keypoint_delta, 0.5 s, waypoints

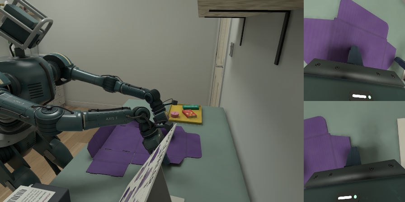R 65 497 664, 49 86 -15, -17 -8 -98, 0. L 104 505 879, 46 82 -34, -15 -30 -94, 0. Base. Camera 523, 1 35 94, 100 -2 0

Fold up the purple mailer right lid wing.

R502476503507494547506504538 L502516500496500496497503504 B500500500
